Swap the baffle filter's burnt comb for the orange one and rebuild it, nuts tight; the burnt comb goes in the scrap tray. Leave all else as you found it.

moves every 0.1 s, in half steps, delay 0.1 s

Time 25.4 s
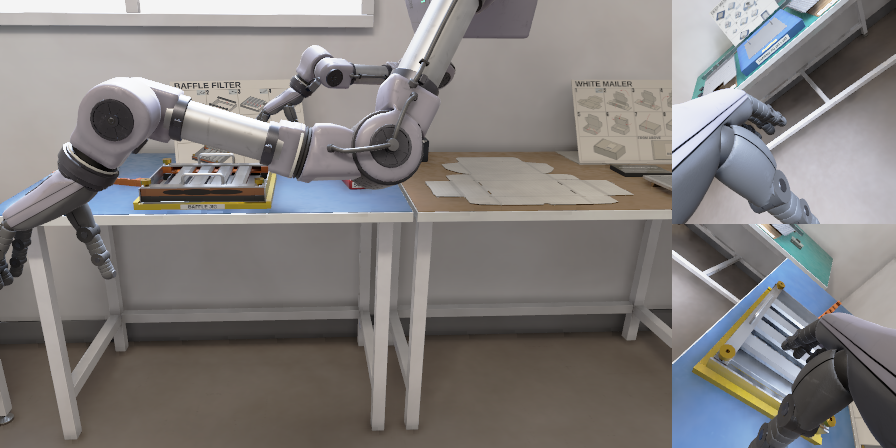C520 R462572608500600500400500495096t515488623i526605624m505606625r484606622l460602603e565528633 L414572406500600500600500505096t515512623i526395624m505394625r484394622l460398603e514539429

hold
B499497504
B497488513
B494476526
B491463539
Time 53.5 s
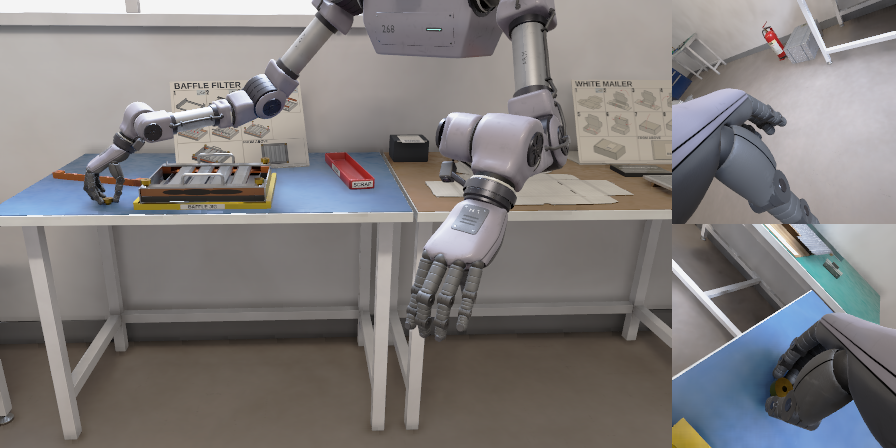C520 R353606588500600500405500469022t515527624i522563625m505565625r488558622l469559609e452546625 L535584407500600500567500574096t515512623i526395624m505394625r484394622l460398603e589551494

Rt500492500i501511500m500509500r499511500l497515500
Rt500495500m500505500r499512500
Rr499508500
hold
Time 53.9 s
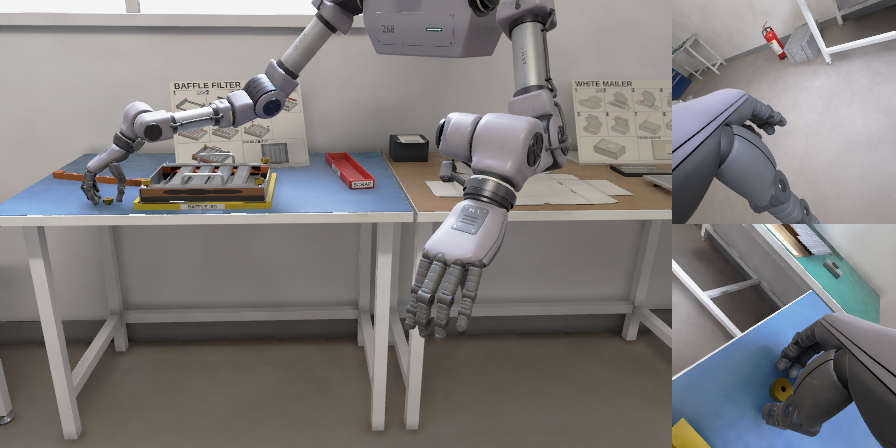C520 R353606588500600500405500469040t515519624i523574625m505574625r487572622l466574609e452546625 L535584407500600500567500574096t515512623i526395624m505394625r484394622l460398603e589551494

Rl500501500
hold
R500494500
R500482500t500501500
R500468500500502500500
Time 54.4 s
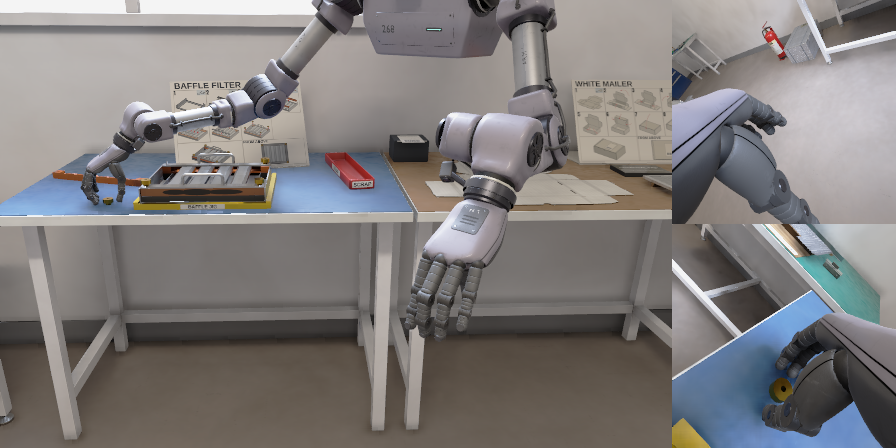C520 R353605588500600500405500469041t515519624i523574625m505574625r487575622l466575609e452546625 L535584407500600500567500574096t515512623i526395624m505394625r484394622l460398603e589551494

R502454501500508500500
R506450499500518500500
R513452500500528500500
R520462500500534500500
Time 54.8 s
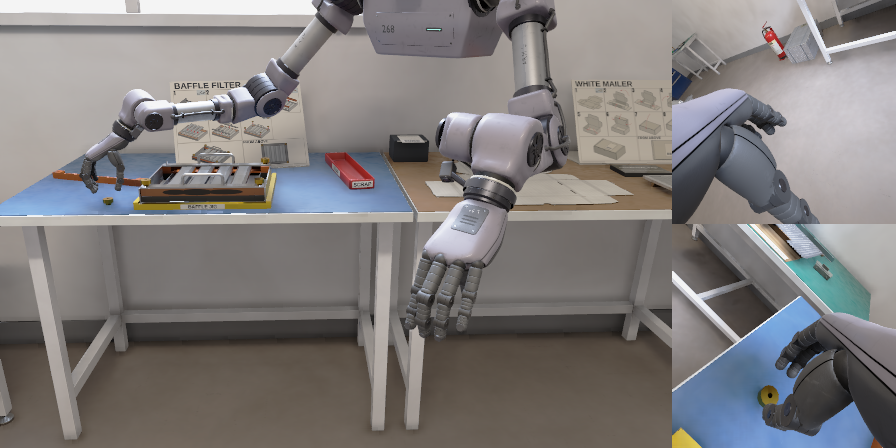C520 R354596588499600500403499475040t515519624i523575625m505574625r487575622l466575609e452546628 L535584407500600500567500574096t515512623i526395624m505394625r484394622l460398603e589551494

R524468501500534500500
R529476502501534498500
R532480501501534498500
R533484500500534500500
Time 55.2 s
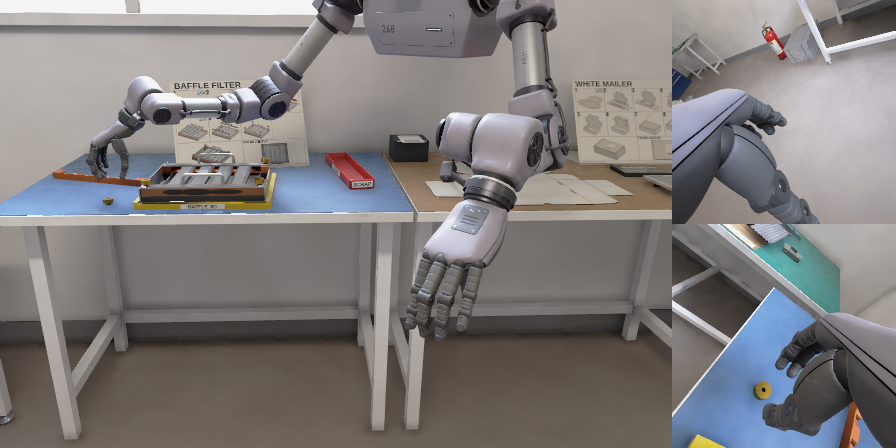C520 R359589588499600500400499500040t515520624i523575625m505574625r487575622l466575609e455548629 L535584407500600500567500574096t515512623i526395624m505394625r484394622l460398603e589551494

R534486501500534500500
R534490501501536498500
R536492499501536498500
R537494498501534498500
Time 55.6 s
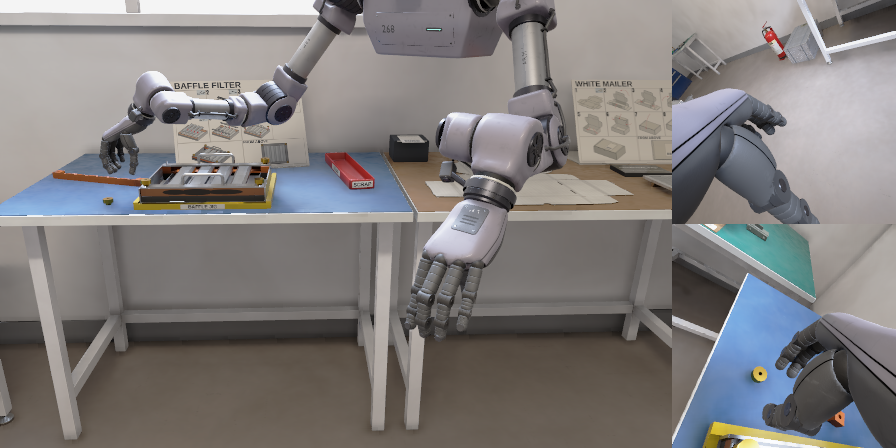C520 R366586589499600500403499526040t515520624i523575625m505574625r487575622l466575609e459551627 L535584407500600500567500574096t515512623i526395624m505394625r484394622l460398603e589551494

R540496500501534498500
R539496502501536498500
R542496501500536500500
R540498500500532500500
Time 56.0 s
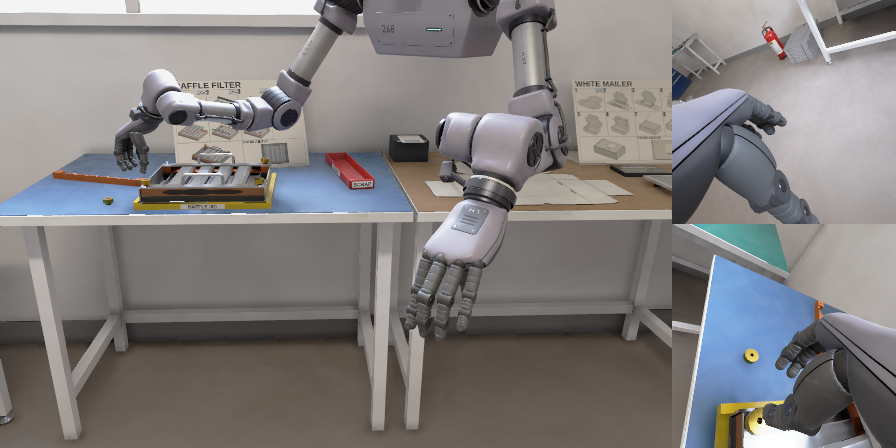C520 R374585589499600500413499550040t515520624i523575625m505574625r487575622l466575609e462554622 L535584407500600500567500574096t515512623i526395624m505394625r484394622l460398603e589551494

R537500500501526498500
R527502500500520497500
R513500500
hold
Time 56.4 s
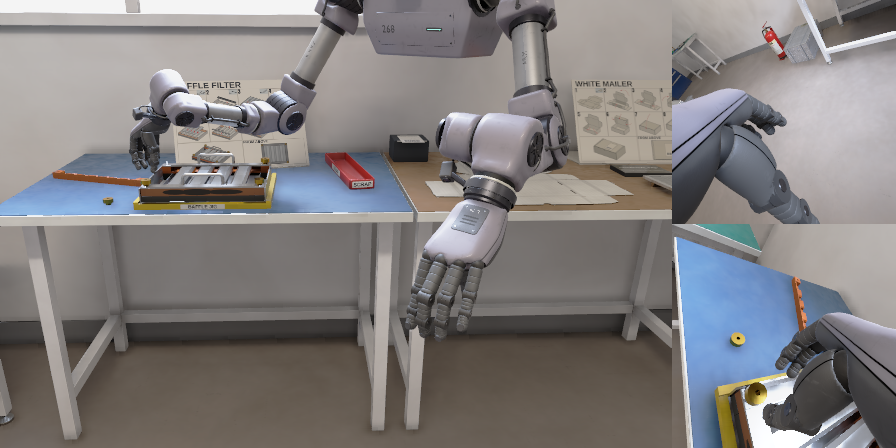C520 R382584589499600500425500566040t515520624i523575625m505574625r487575622l466575609e466556619 L535584407500600500567500574096t515512623i526395624m505394625r484394622l460398603e589551494

R500500500
hold
R500506500
R499514502
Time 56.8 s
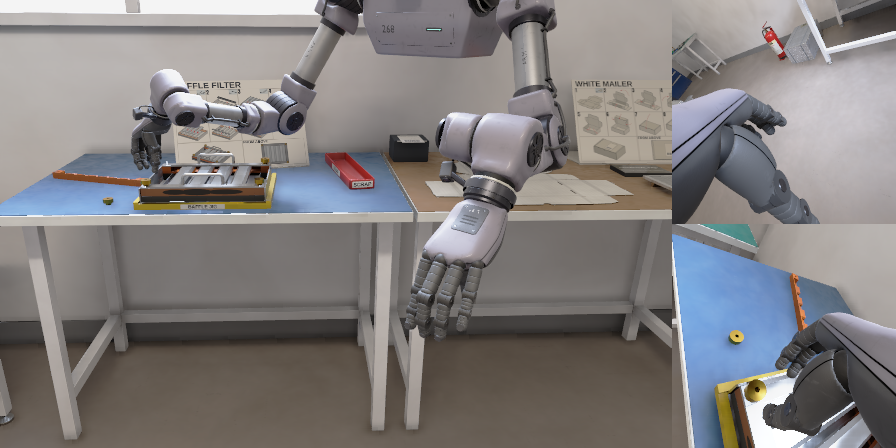C520 R382584589500600500425500567040t515520624i523575625m505574625r487575622l466575609e466556619 L535584407500600500567500574096t515512623i526395624m505394625r484394622l460398603e589551494

R500522503
R502528501
R500528500
R500524500
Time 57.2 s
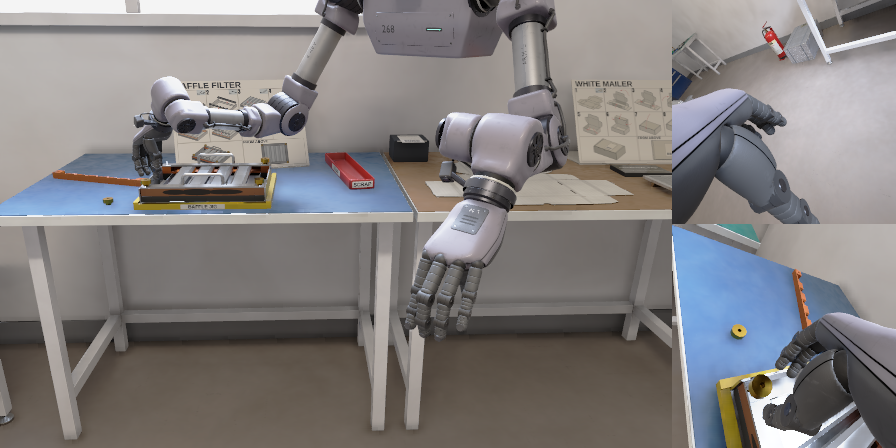C520 R382589589500600500425500567040t515520624i523575625m505574625r487575622l466575609e467556619 L535584407500600500567500574096t515512623i526395624m505394625r484394622l460398603e589551494

R512516494
R536508482
R531502466
R494502451
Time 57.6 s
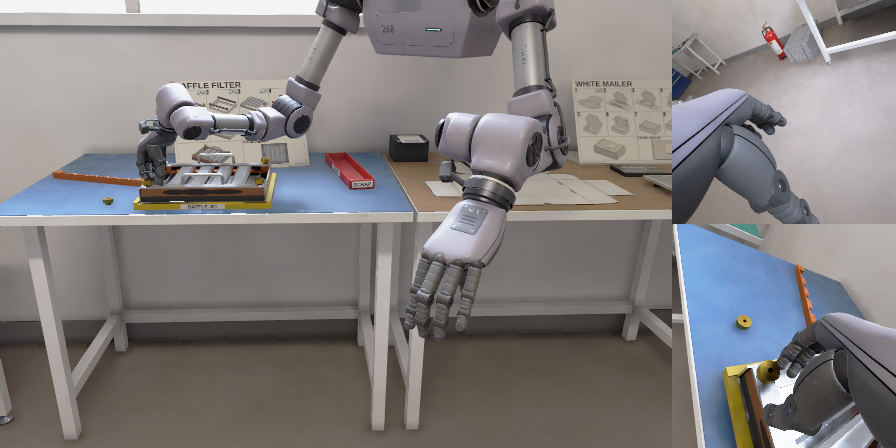C520 R386592587500600500425500567040t515520624i523576626m505574625r487575622l466575609e470558618 L535584407500600500567500574096t515512623i526395624m505394625r484394622l460398603e589551494

R457498438500500500500i500495500
R442496427i499490499
R448498449i499493499
R462500501i500499500m500495499r501494499
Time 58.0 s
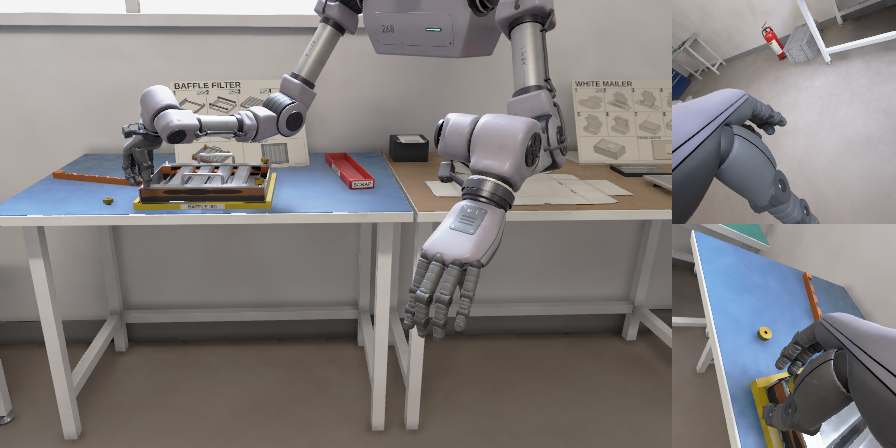C520 R378592576500600501426499567040t515520624i523574625m505576626r486582623l466575609e466555605 L534584407500600500567500574096t515512623i526395624m505394625r484394622l460398603e589551494

R492500554m500499500r501493499
R535500584r500498500
R565502564
R570502517r500501500
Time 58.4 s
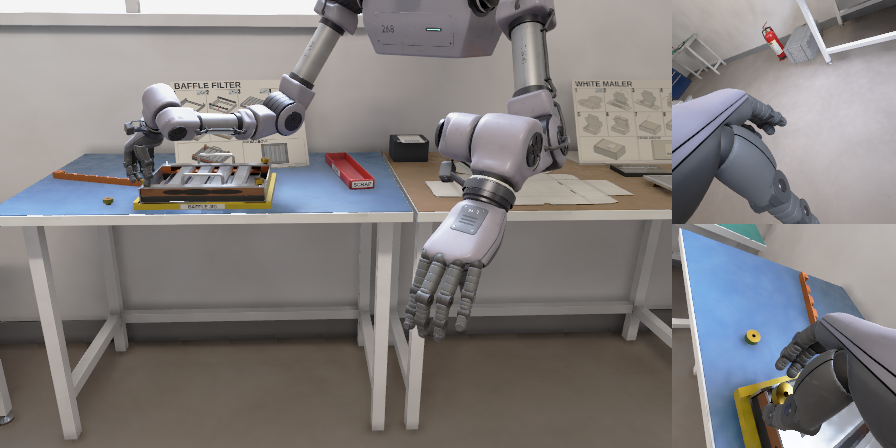C520 R380592587500600500426499567040t515519624i523574626m505574625r487574622l466575609e465555613 L534584407500600500567500574096t515512623i526395624m505394625r484394622l460398603e589551494

R538500473
R490498447
R454498435
R440496423i499491499
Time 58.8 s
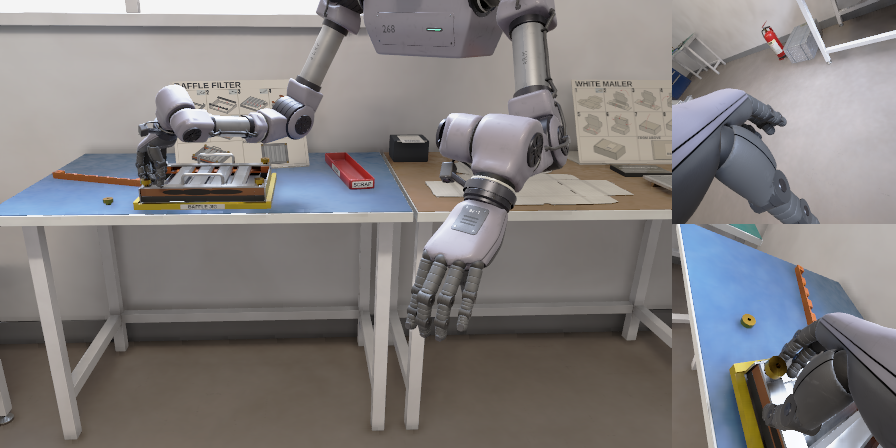C520 R384592583500600501426499567044t515520624i524582626m505575626r487575622l466575609e471558614 L535585408500600500567500574096t515512623i526395624m505394625r484394622l460398603e589551494

R448498449i499494499
R462500501i500499500m500495499
R493500552i500501500m500499500r501494499
R536500582r500499500
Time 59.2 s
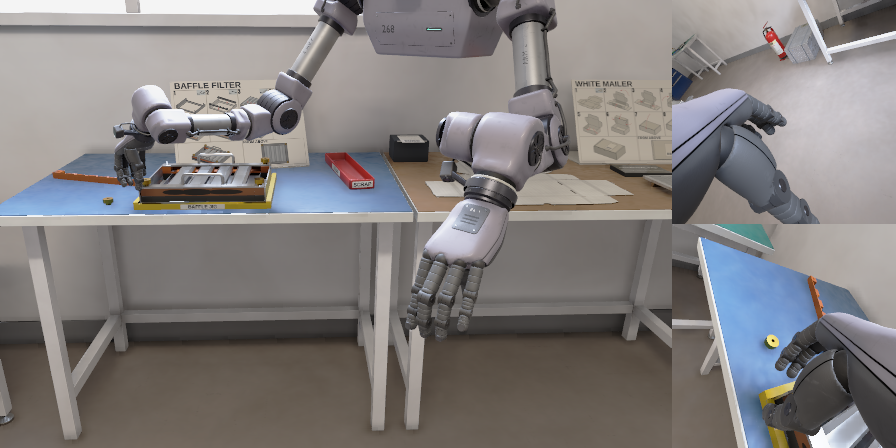C520 R375592578500600500426500567039t515520624i523573625m505574625r487575622l466575609e463553604 L535584407500600500567500574096t515512623i526395624m505394625r484394622l460398603e589551494

R565500564
R568502516
R538500473
R487500448
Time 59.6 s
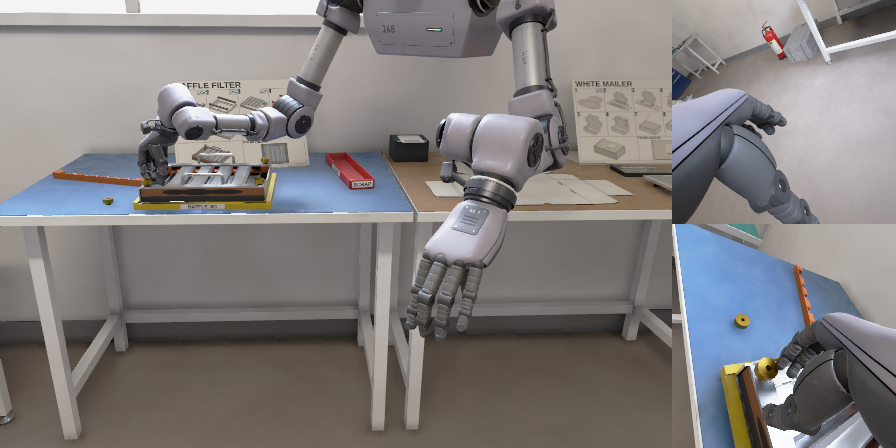C520 R387592587499600500425499567040t515520624i523574625m505574626r487575622l466575609e470558618 L535584407500600500567500574096t515512623i526395624m505394625r484394622l460398603e589551494

R454498435
R442496424i499491500
R450498450i499494500
R463500500i500499500m500495499
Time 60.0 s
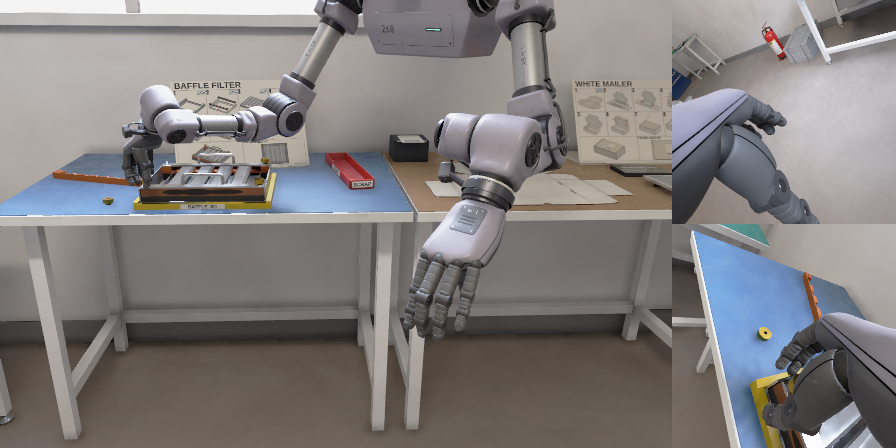C520 R378592576500600501426499567041t515520624i523574626m505576626r486582622l466575609e466555605 L534584407500600500567500574096t515512623i526395624m505394625r484394622l460398603e589551494

R493500552m500499500r501494499
R536500582r500499500
R563500562m500501500
R570502517
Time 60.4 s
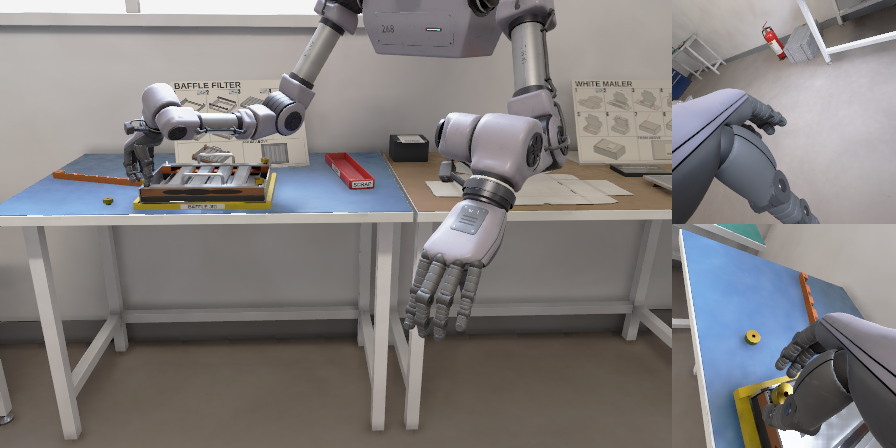C520 R380592587500600500426499567039t515520624i523574625m505574626r487574622l466575609e465555612 L534584407500600500567500574096t515512623i526395624m505394625r484394622l460398603e589551494

R536500472
R488500446
R454498435
R440496423i499491499
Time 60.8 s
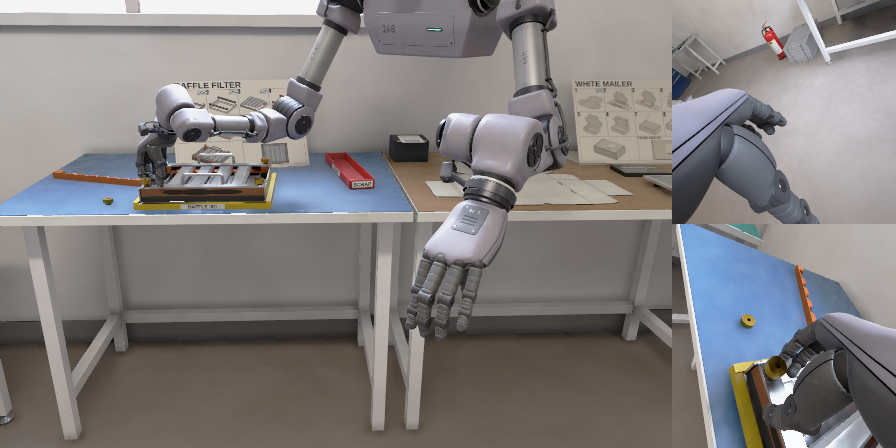C520 R384592583500600501426499567044t515520624i524582626m505576626r487575622l466575609e471558614 L535585408500600500567500574096t515512623i526395624m505394625r484394622l460398603e589551494

R450498450m500493499
R460500500i500499500
R493500552r501493499
R536500582i500501500m500500499r500498500
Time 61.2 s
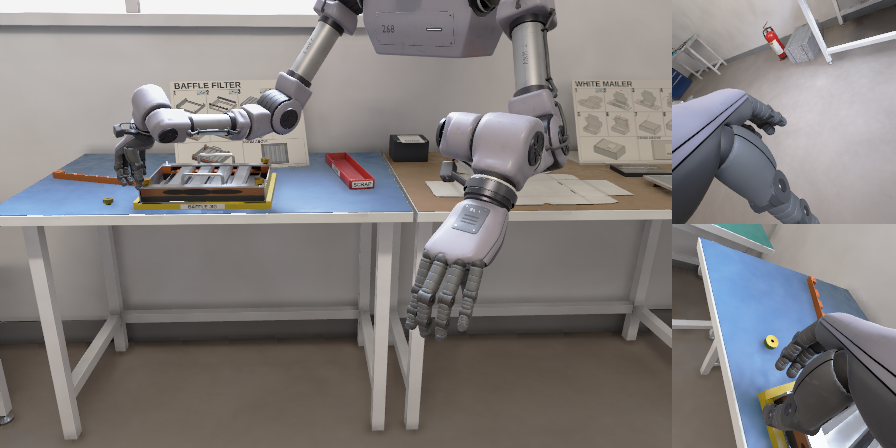C520 R375592578500600500426500567039t515520624i523574625m505574626r487575622l466575609e463553604 L535584407500600500567500574096t515512623i526395624m505394625r484394622l460398603e589551494

R565502564m500501500
R570502517r500501500
R536500472
R488498446
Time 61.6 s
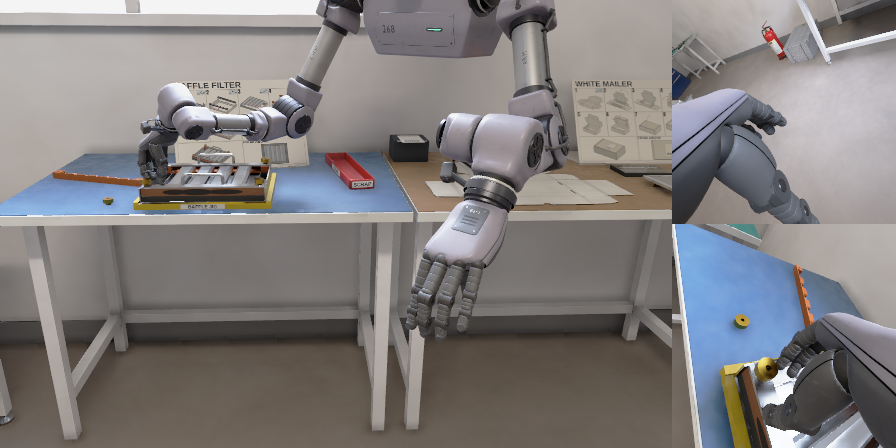C520 R387592587499600500425499567040t515520624i523574625m505575625r487574622l466575609e470558618 L535584407500600500567500574096t515512623i526395624m505394625r484394622l460398603e589551494

R454498435
R442498424i499491500
R450498450i499494500m500494499
R461500498i500499500m500495499
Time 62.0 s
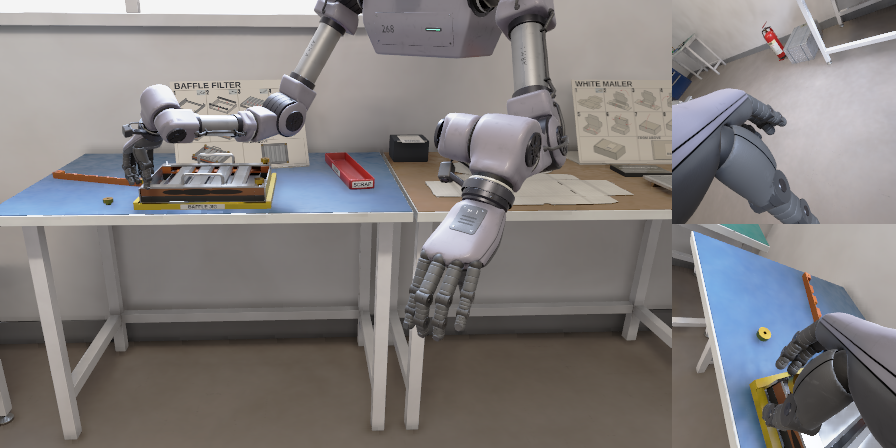C520 R378592576500600501426499567041t515520624i523574625m505577626r486582622l466575609e466555606 L534584407500600500567500574096t515512623i526395624m505394625r484394622l460398603e589551494

R492500551r501493499
R535500584r500498500
R563500562
R570502517r500501500
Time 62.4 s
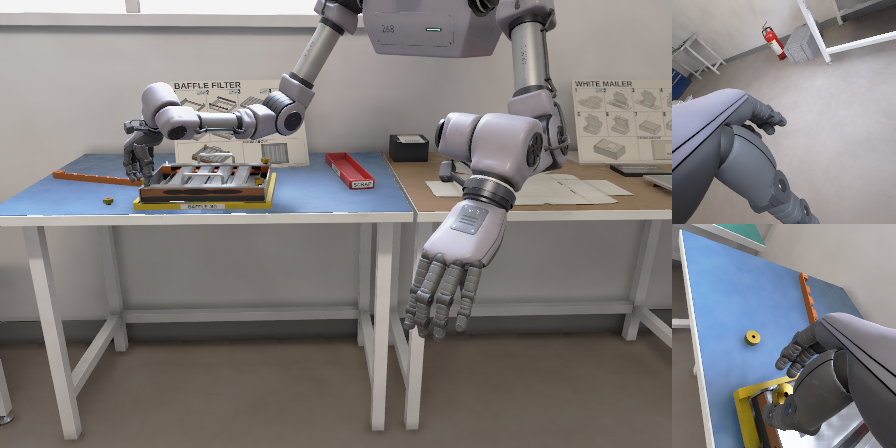C520 R380591587500600500426499567039t515520624i523574625m505574625r487574622l466575609e465555612 L534584407500600500567500574096t515512623i526395624m505394625r484394622l460398603e589551494

R536500472m500501500
R490500447
R454498435
R442498424i499491499
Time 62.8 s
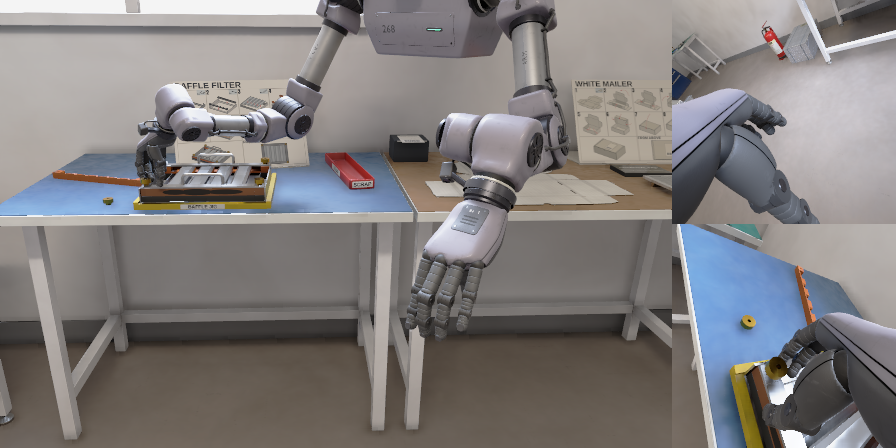C520 R384592583500600501426499567044t515520624i524582626m505576625r487575621l466575609e470558613 L535584408500600500567500574096t515512623i526395624m505394625r484394622l460398603e589551494

R450498450i499494500m500494499
R462500501i500499500m500495499
R493500552m500499500r501493499
R536500582i500501500r500498500
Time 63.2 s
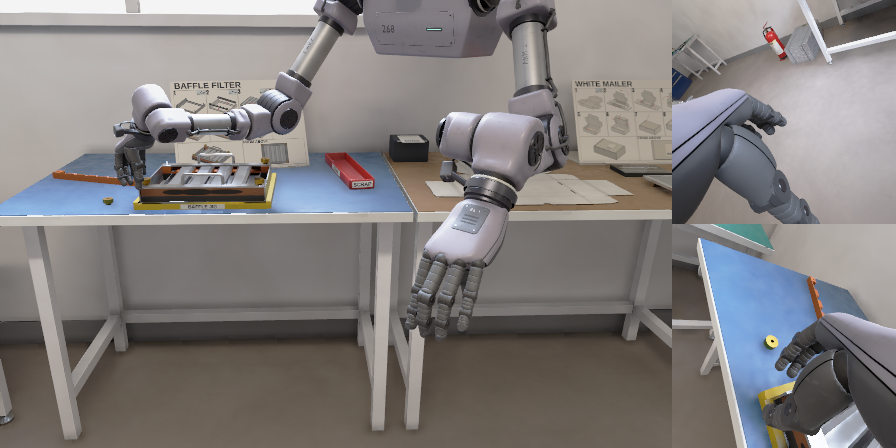C520 R375591578500600500426500567039t515520624i523573625m505574625r487575621l466575609e463553604 L535584407500600500567500574096t515512623i526395624m505394625r484394622l460398603e589551494

R551500568
R532502531r500501500
Rr500501500
hold
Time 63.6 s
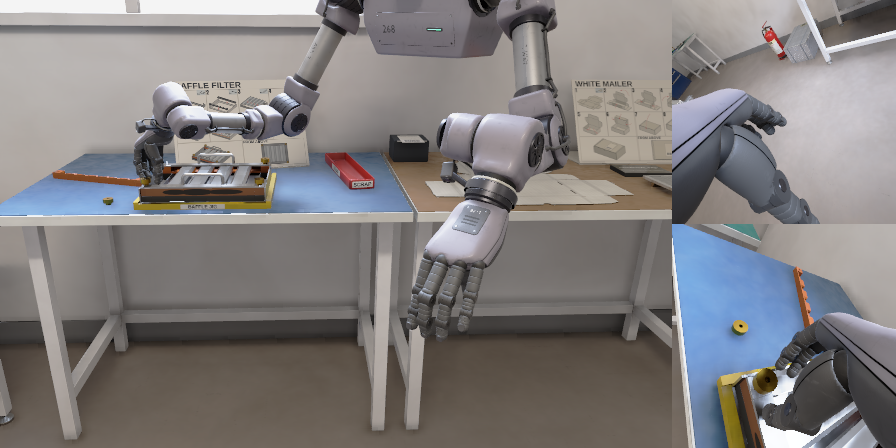C520 R382592589499600500425500567040t515520624i523574625m505574625r487574621l466575609e468557619 L535584407500600500567500574096t515512623i526395624m505394625r484394622l460398603e590551494

hold
R523500490
R539500474
R514502455
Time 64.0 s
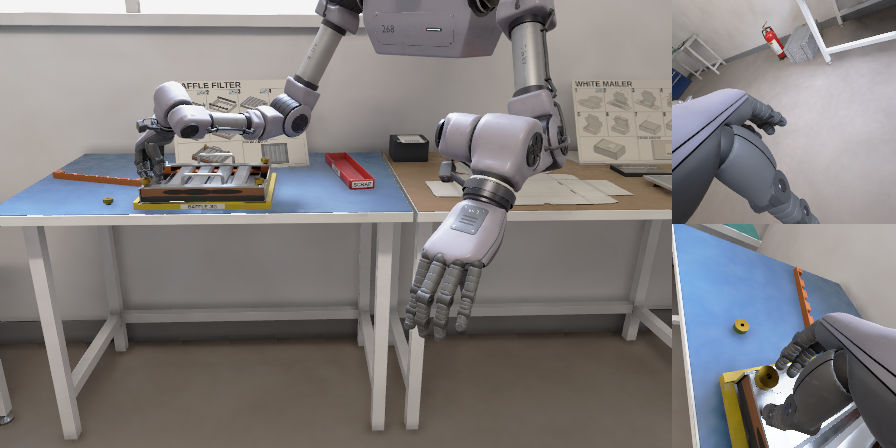C520 R385591587500600500425500567040t515520624i523574625m505574625r487575621l466575609e469557618 L534584407500600500567500574096t515512623i526395624m505394625r484394622l460398603e589551494

R472502444
R446498429i499493499
R445498434i499491499
R457500478i500498500m500492499
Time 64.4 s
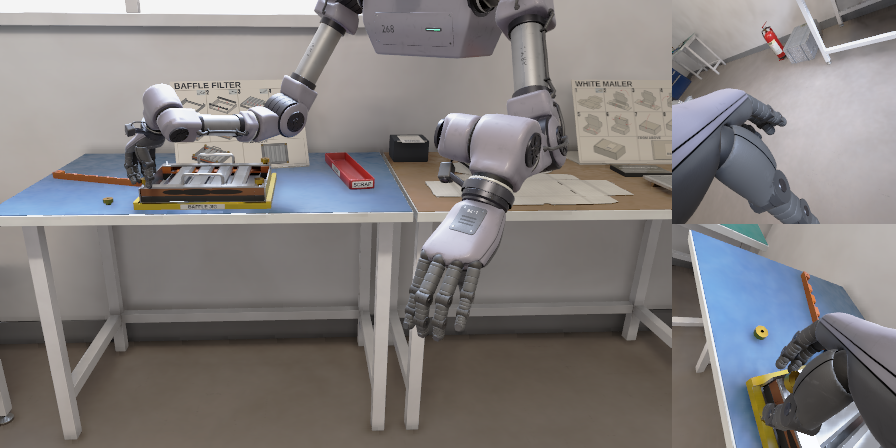C520 R379591578500600501426499567042t515520624i523575625m505578626r486581622l466575609e467555607 L534584408500600500567500574096t515512623i526395624m505394625r484394622l460398603e589551494

R473500530m500498499r501492499
R512500574i500501500
R552500581m500501500r500499500
R570502540r500501500
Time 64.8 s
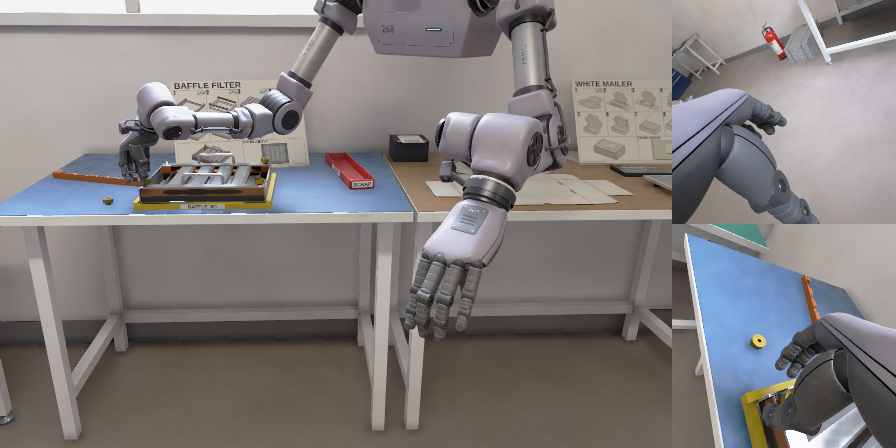C520 R377591585500600500426499567039t515520624i523574625m505574625r487574621l466575609e464554609 L534584407500600500567500574096t515512623i526395624m505394625r484394622l460398603e590551494

R561502496
R523500470
R490500467
R474498465
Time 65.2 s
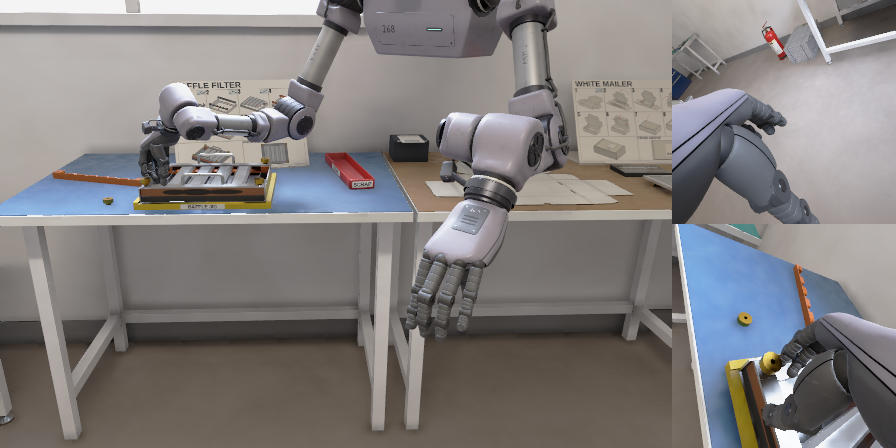C520 R387591586499600501426499567043t515520624i523580625m505575625r487575621l466575609e472558616 L535584407500600500567500574096t515512623i526395624m505394625r484394622l460398603e589551494

R472500464i499492500
R470500487i499490500
R467500510i499492499m500495499
R480500520i500498500m500494499
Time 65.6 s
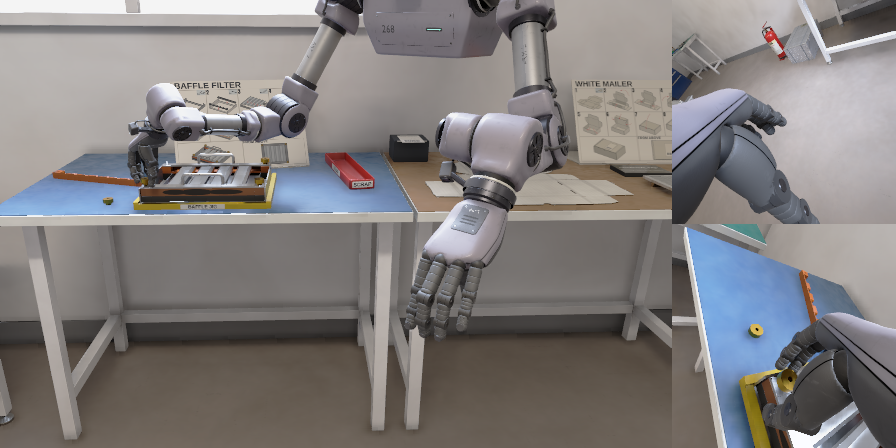C520 R381591582500600500426500567040t515520624i523573626m505577626r487575621l466575609e467556610 L535584407500600500567500574096t515512623i526395624m505394625r484394622l460398603e589551494

R497500518i500502500m500498500
R507502508
Ri500502500m500501500
hold
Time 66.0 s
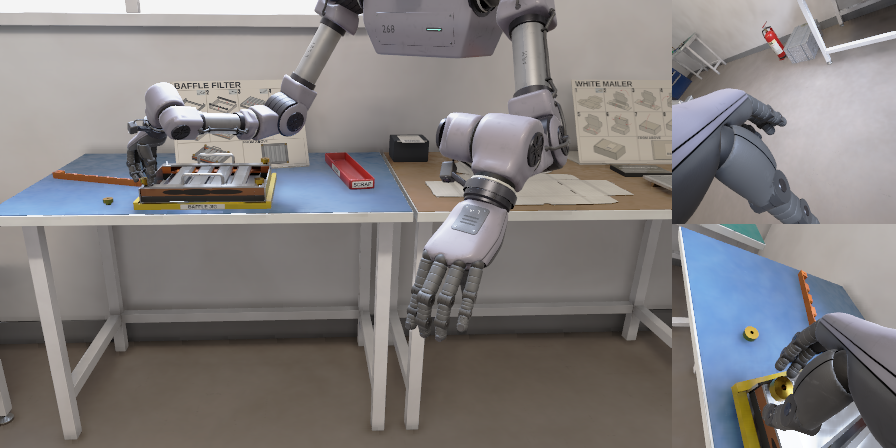C520 R380591585500600500425500567039t515520624i523574625m505574625r487575621l466575609e466556613 L535584407500600500567500574096t515512623i526395624m505394625r484394622l460398603e589551494

hold
Rt500502500i500498500m500498500r500499500l500499500
Rt500505500i500495500m500495500r500496500l501496500
hold
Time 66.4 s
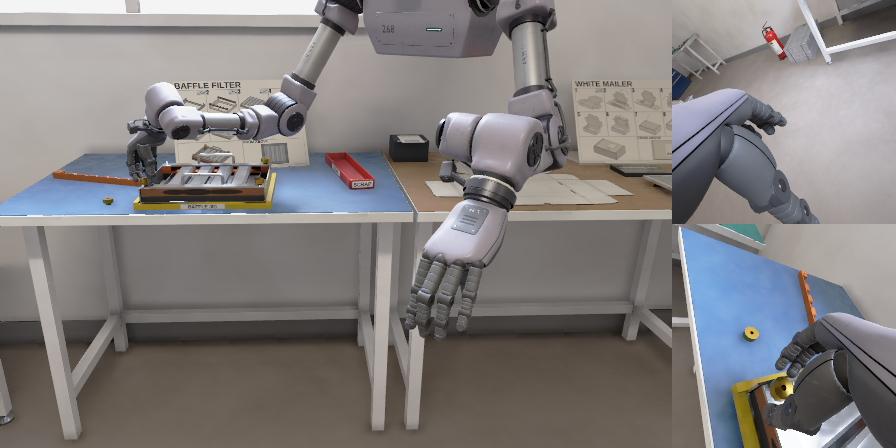C520 R380591585500600500426500567038t515520624i523573625m505573625r487575621l466575609e466556613 L535584407500600500567500574096t515512623i526395624m505394625r484394622l460398603e589551494

Rt500505500i500495500m500495500r500496500l501496500
Rt500504500i500495500m500495500r500496500l501495500
Rt500504500i500495500m500495500r500496500l501495500
Rt500504500i500495500m500495500r500496500l501495500
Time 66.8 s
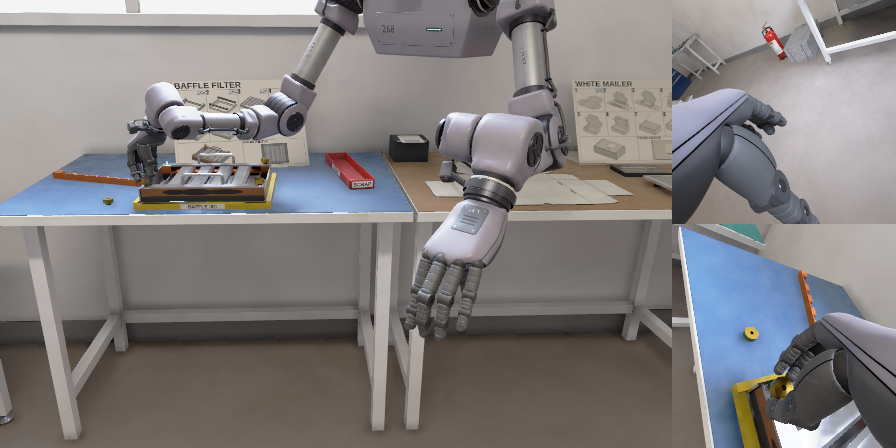C520 R380591585500600500426500567025t515526624i522566625m505567625r487569621l467569609e466556613 L535584407500600500567500574096t515512623i526395624m505394625r484394622l460398603e589551494

Rt500504500i500495500m500495500r500496500l501495500
Rt500499500i500495500m500495500r500496500l501495500
Rt500499500i499494500m500500499r500496500l501495500
R500500500t501507498i500497499m500498499r501494500l501495500
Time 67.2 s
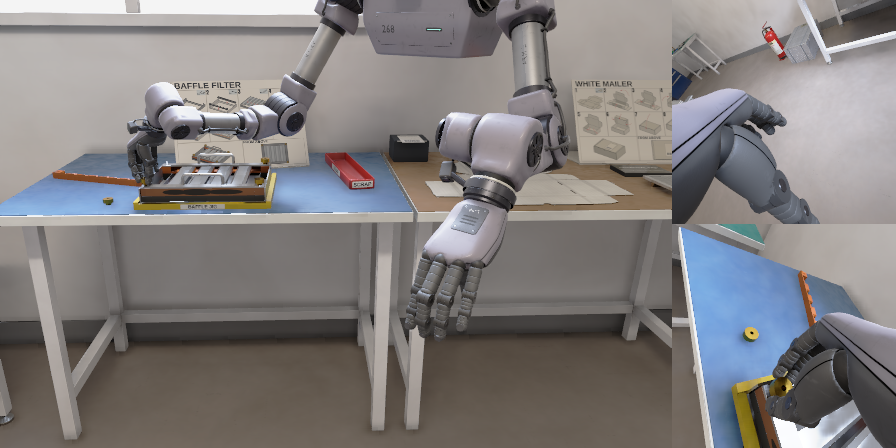C520 R379591585500600500426500567020t515527625i522562626m505563626r488564621l469562610e466556613 L535584407500600500567500574096t515512623i526395624m505394625r484394622l460398603e589551494

Rt501515496i500496498m500497498r501493500
R501500498500496500500t501515496i500496498
R500500500500478500500t501513497i500495498m500496499
R502500501500454500500t501511497i500494498m500495498
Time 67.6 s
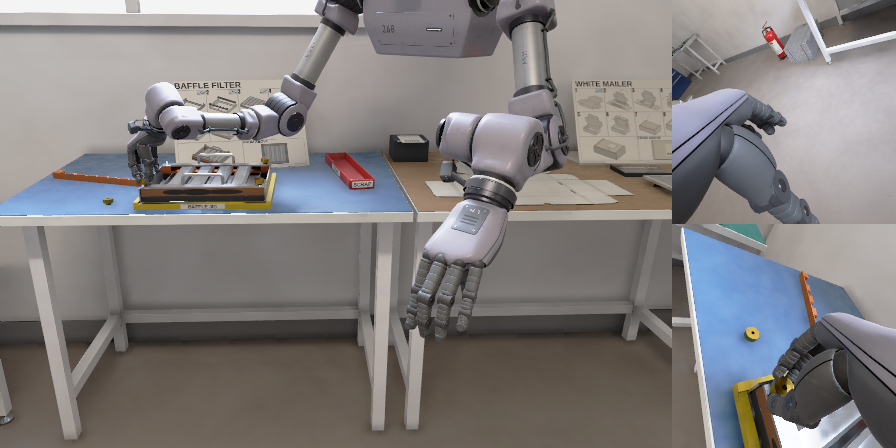C520 R380591584500600500424500565018t515530624i522561625m505564625r488557621l470558609e466556614 L535584407500600500567500574096t515512623i526395624m505394625r484394622l460398603e589551494

R500498503500432500500
R500500503500414500500t500513496i500494498m500494498
R500498503500408500500t500515496i499493498
R500498503500404500500t500517495
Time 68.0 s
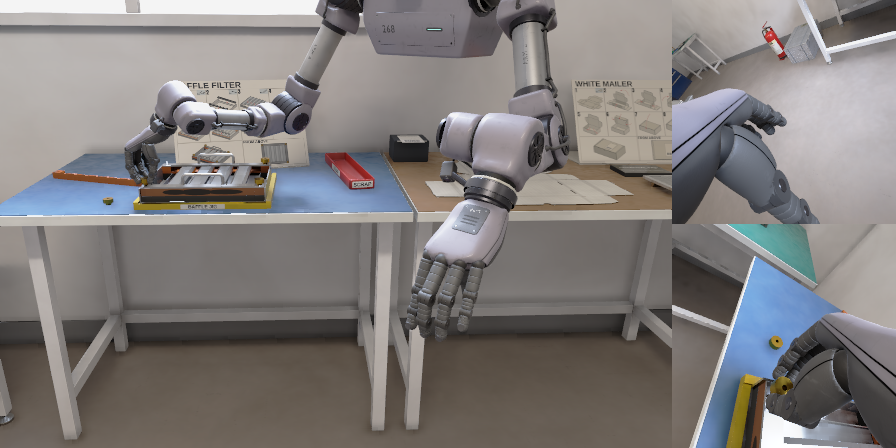C520 R380591584500600500402500518017t516530624i522561625m505563625r488557621l470558609e469557627 L535584407500600500567500574096t515512623i526395624m505394625r484394622l460398603e589551494

R500498503498406499500i499492498
R499498504498404499500
R499498504497406500500
R499498504497406500500
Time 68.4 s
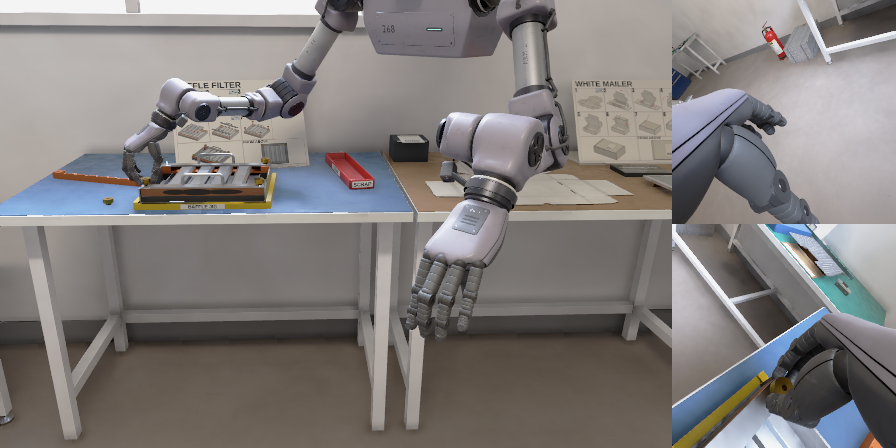C520 R381591584500600501412501452017t516530624i522560625m505563625r488557621l470558609e465549647 L535584407500600500567500574096t515512623i526395624m505394625r484394622l460398603e589551494

R498500506500408500500
R496500505500406500500
R495500506498406499500
R495498506498406499500
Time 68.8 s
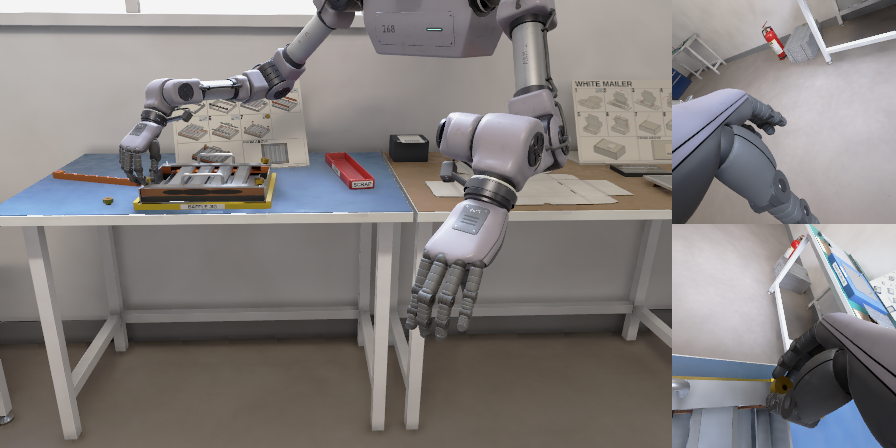C520 R381591585500600501462501407017t516530624i522561625m505563625r488557621l470558609e455538656 L535584407500600500567500574096t515512623i526395624m505394625r484394622l460398603e589551494

R494498505500408500500
R495498504500412500500t498515495i499491497
R494498501498444499500
R496498499498476499500
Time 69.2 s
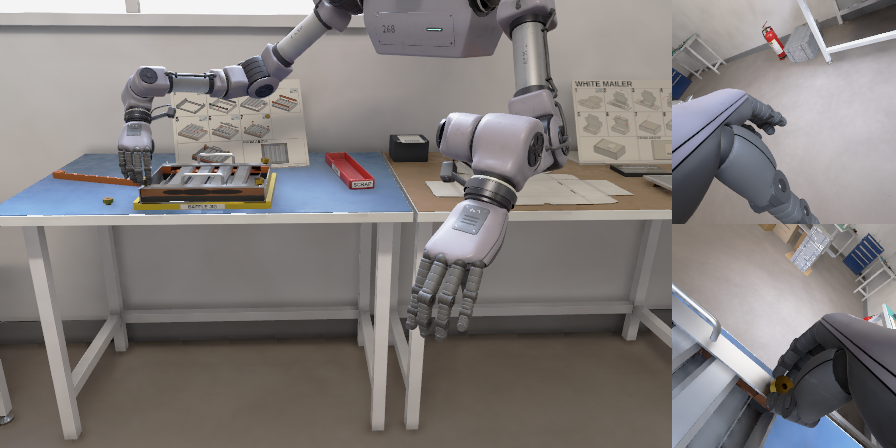C520 R381591586500600500523500403017t516531624i522561626m505564626r488557621l470558609e446535644 L535584407500600500567500574096t515512623i526395624m505394625r484394622l460398603e589551494

hold
hold
Rt500514496m500492497
R494496498
R494492498
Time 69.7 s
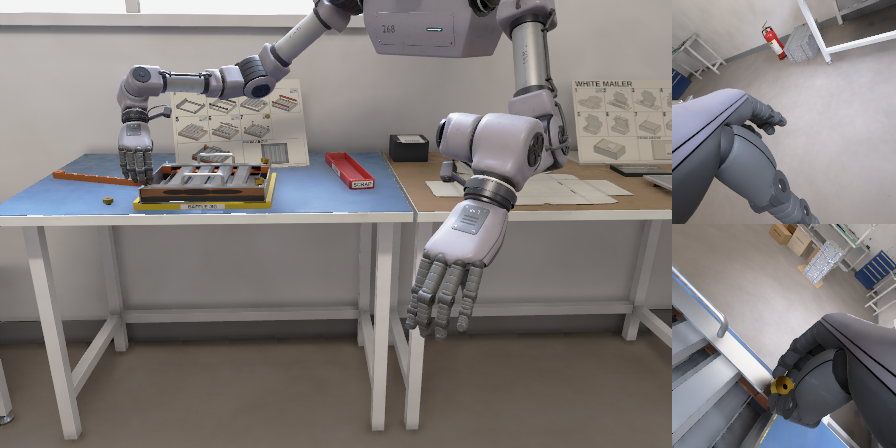C520 R381591586500600499528499404017t514531624i522561626m505564626r488557621l470558609e444535640 L535584407500600500567500574096t515512623i526395624m505394625r484394622l460398603e589551494

R496488499
R496488499
R496492499
Rt502510497i500496498m500493497
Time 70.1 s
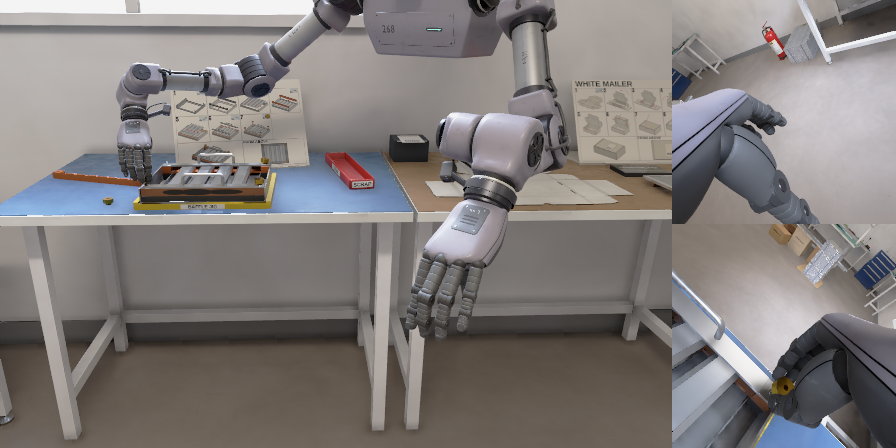C520 R380589586500600499528500404017t513531624i522560625m505564626r488557621l470558609e444534641 L535584407500600500567500574096t515512623i526395624m505394625r484394622l460398603e589551494

hold
Rt503510497
R500498500m500494498
R500484500
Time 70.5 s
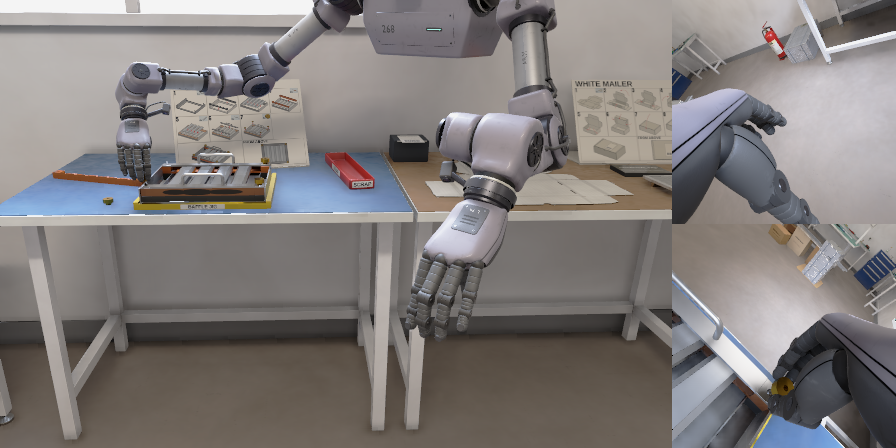C520 R380589586500600499528499404017t514530624i522560625m505564625r488557621l470558609e444534640 L535584407500600500567500574096t515512623i526395624m505394625r484394622l460398603e589551494

R504470501500502500500
R522464497502516501500
R544466491500528500500
R564480488500534500500t501511497i500495499
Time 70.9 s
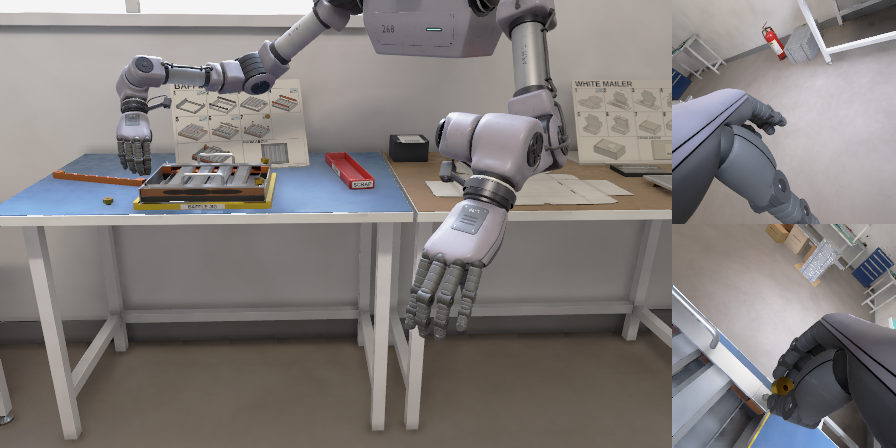C520 R382584585499600500523500403017t515530624i522561625m505564626r488557621l470558609e445532646 L534584407500600500567500574096t515512623i526395624m505394625r484394622l460398603e589551494

R568492486498536499500t501513497i500494499m500493498
R564498485498536499500t501515496i499493498m500493497
R560500487498536499500i499492497m500492497
R560500487498538499500
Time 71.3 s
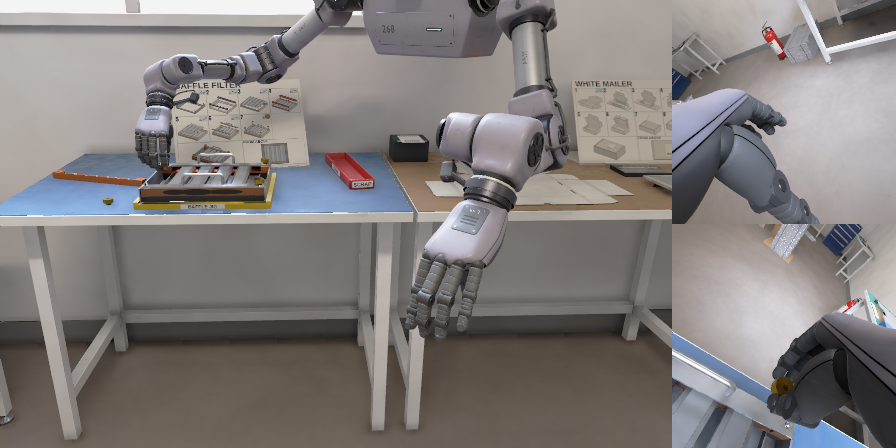C520 R395581583499600501498501400017t515531624i522561625m505564626r488557621l470558609e451527664 L535584407500600500567500574096t515512623i526395624m505394625r484394622l460398603e589551494

R560500487498538499500t502515496
R558500486498536499500
R558500486500536500500
R558500486500538500500
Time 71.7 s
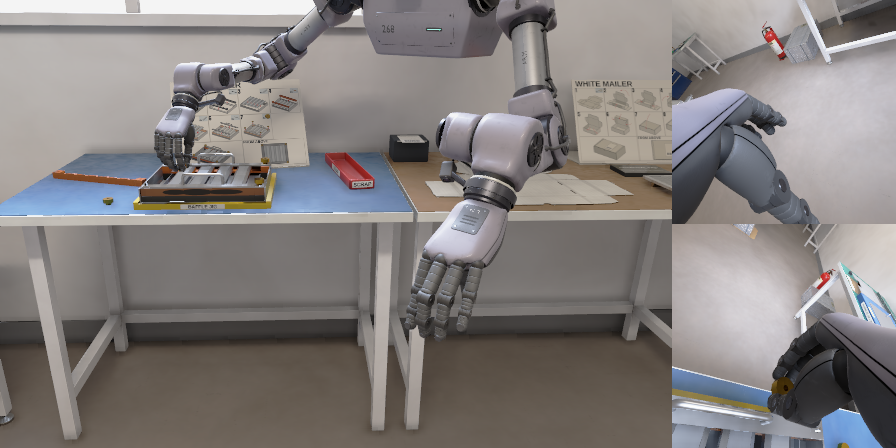C520 R408581580500600500471500404017t514531624i522560625m505564626r488557621l470558609e457526672 L535584407500600500567500574096t515512623i526395624m505394625r484394622l460398603e589551494

R557500488500538500500
R558500489500538500500
R560500487500536500500
R560502487500536500500
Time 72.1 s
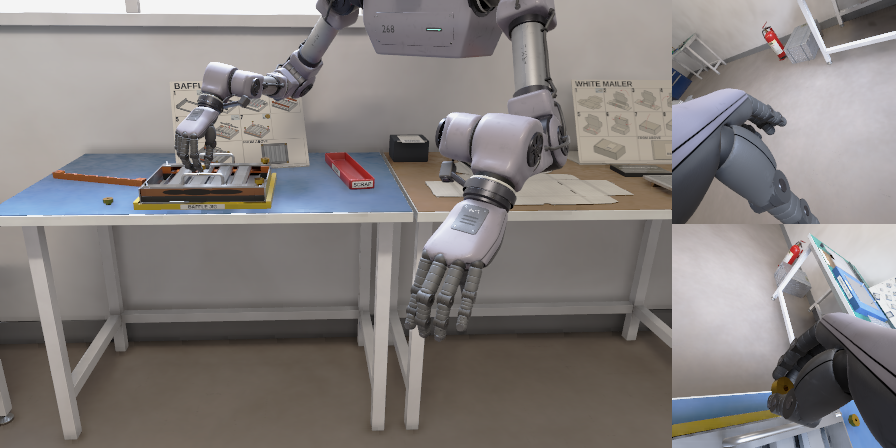C520 R420581577500600500446500416017t514531624i522560625m505564626r488557621l470558609e473541669 L535584407500600500567500574096t515512623i526395624m505394625r484394622l460398603e589551494

R561502486500536500500
R566502485500536500500
R566504485503534500500
R551512488503528500500
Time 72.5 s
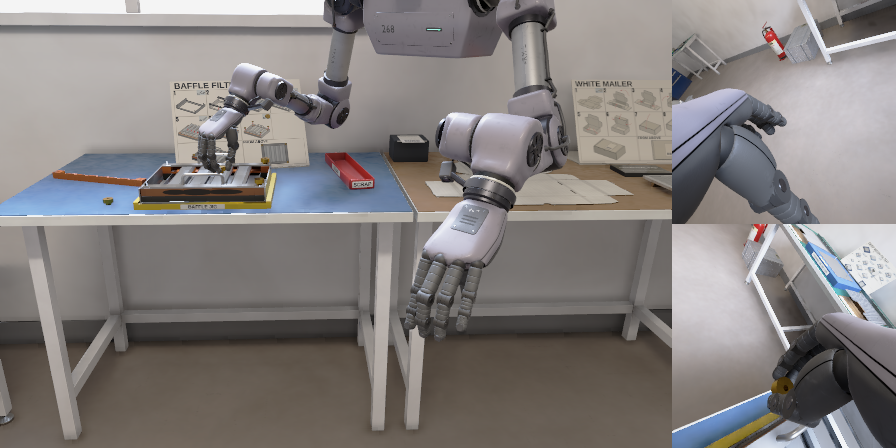C520 R433581574499600499426499433017t514531624i522560625m505564626r488557621l470558609e500560651 L535584407500600500567500574096t515512623i526395624m505394625r484394622l460398603e589551494

R532518491503520500500
R515514496503510500500t503513496i500495498
Rt503510497i500496499m500493497
Rt502510497
